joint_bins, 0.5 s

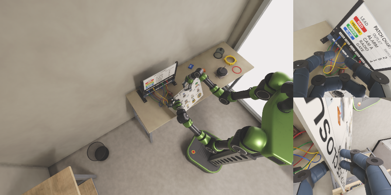R joints 7 19 93 18 -83 -157, 608 -178 1094, -13 52 -84, -93 22 28, 2, tips 0 -15 144, 12 4 145, -12 2 144. L joints -3 5 115 -123 52 -87, 661 94 1231, 81 -21 -54, 14 -83 54, 0, tips 0 13 146, 12 -21 146, -12 22 97. Torso joints 808. Base. Camera 420 683 2552, 29 -34 -89, -82 -58 -5

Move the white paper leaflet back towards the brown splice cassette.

128 128 128 128 128 128 103 128 112 129 128 149 130 128 151 131 128 128 128 128 128 128 0 128 128 128 128 128 128 128 128 128 128 128 128 128
